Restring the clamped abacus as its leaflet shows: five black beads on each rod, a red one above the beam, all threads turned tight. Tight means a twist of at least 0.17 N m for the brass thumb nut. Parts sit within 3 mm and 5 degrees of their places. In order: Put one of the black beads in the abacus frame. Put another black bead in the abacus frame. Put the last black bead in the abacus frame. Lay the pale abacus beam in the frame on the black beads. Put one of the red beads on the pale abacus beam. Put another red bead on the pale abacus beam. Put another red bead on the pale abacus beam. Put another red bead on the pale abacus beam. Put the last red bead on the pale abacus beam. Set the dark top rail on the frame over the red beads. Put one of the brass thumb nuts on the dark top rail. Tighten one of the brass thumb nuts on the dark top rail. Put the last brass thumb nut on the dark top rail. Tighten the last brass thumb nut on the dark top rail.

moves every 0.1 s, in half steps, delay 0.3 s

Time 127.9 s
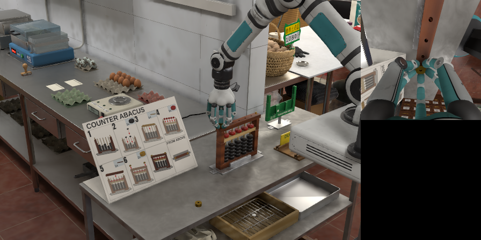C525 R539698673501600500490500400021t500482647i518494647m510515647r489515647l481494647e589564620

R504500501500544500500t500521486i472509479m483476479r518475478l530509478
R504498501500584500500t500517490i477507485m486481485r515479484l525506484
R504496501502604501500t500518488i475507482m483480482r516477481l527506481
R504498501502608501500t500521486i472508479m481477479r518475478l530506478
R504498501500608500500t500523485i469509477m479475476r520472475l533507476
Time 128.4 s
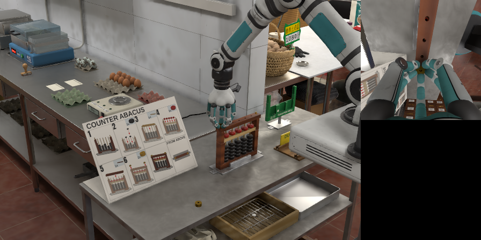C525 R539698673501600500477500403017t500484646i516496645m510513646r490514646l483496646e589564620

R504496501500608500500
R504496501500608500500l533506476
R504496501500608500500i469508477
R504496501500608500500
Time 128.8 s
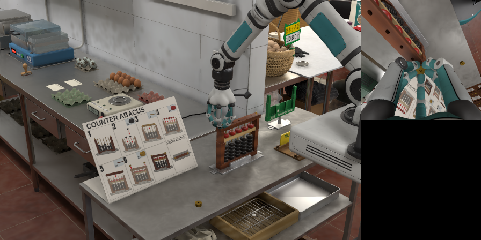C525 R539698673500600500415500448017t500484646i516496645m510513646r490514646l483496646e589564620

R504496501500606500500
R504496501500606500500
R504496501500608500500
R504496501500608500500
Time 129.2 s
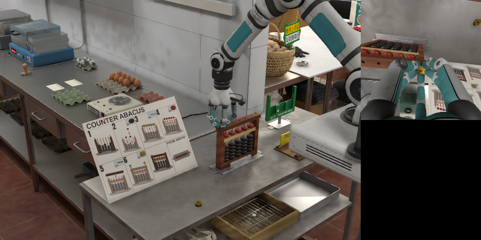C525 R539698673500600500403500525017t500484646i516496645m510513646r490514646l484496646e589564620

R506496499502608501500m478476476l533505476
R506496499502608501500
R506496499500602500500
R504496501499576502500
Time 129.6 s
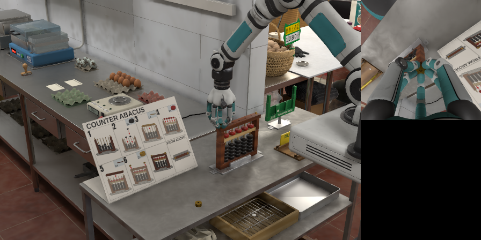C525 R539698673500600500450501587017t500484646i516496645m511512646r491513646l484496646e589564620

R506496499500550500500
R506496499500536500500t500523484m477477476r518473476l533504476
R504496501500534500500
R504496501500534500500
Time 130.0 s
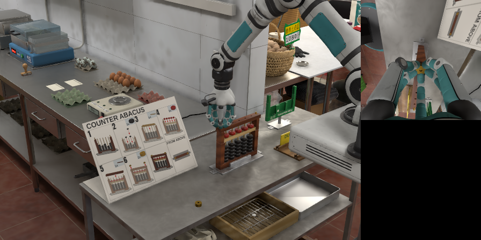C525 R539698673500600500518500598017t500484646i516495645m511512646r491513646l484496646e589564620

R506496499500532500500
R504496501500532500500m476478476l533502476
R504496501500534500500
R503496499500534500500i469511476m474479476r516473477
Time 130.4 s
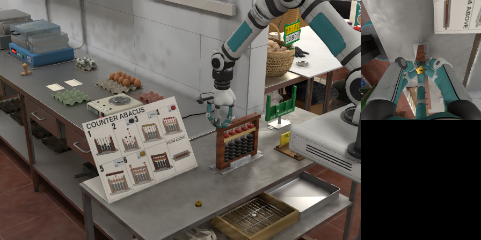C525 R539698673500600500543500590017t500483646i516494646m511512646r492514646l484496646e589564620

R503496499500534500500
R504496501500534500500m473480476r514472477l533501476
R504496501500534500500
R504496501500534500500
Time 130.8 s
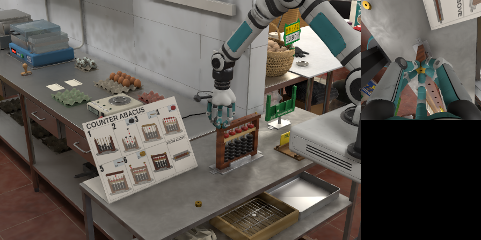C525 R539698673500600500563500578017t500483646i516493646m512511646r493514646l484496646e589564620

R504496501500530500500t501523484i470513476m472480475r513470476l528511478
R504496501500520500500t501523484l527513479
hold
hold
